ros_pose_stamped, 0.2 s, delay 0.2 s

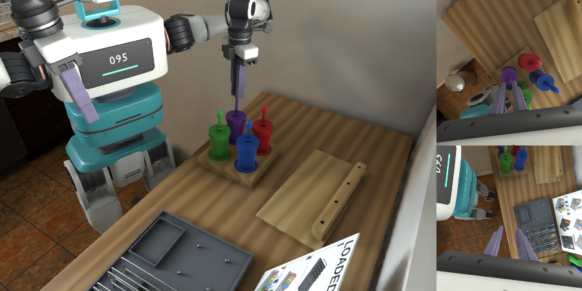R 359 -156 1229, 0 18 -98, 100 -1 0, 36. L 258 321 1066, 0 0 -100, 99 -16 0, 17. Base. Camera 956 -281 1578, -63 47 -62, 60 80 1
right_pose: {position: {x: 0.3595, y: -0.1558, z: 1.2285}, orientation: {x: -0.707, y: -0.701, z: -0.064, w: 0.062}}
right_gripper: {position: 0.0362}
left_pose: {position: {x: 0.2584, y: 0.3207, z: 1.0655}, orientation: {x: -0.760, y: -0.650, z: -0.001, w: 0.001}}
left_gripper: {position: 0.0166}
base: {forward: 0.0000, left: 0.0000, turn_left: 0.000}

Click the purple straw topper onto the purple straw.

right_pose: {position: {x: 0.3595, y: -0.1559, z: 1.2283}, orientation: {x: -0.708, y: -0.701, z: -0.064, w: 0.062}}
left_pose: {position: {x: 0.2584, y: 0.3205, z: 1.0569}, orientation: {x: -0.760, y: -0.650, z: -0.001, w: 0.001}}
left_gripper: {position: 0.0000}
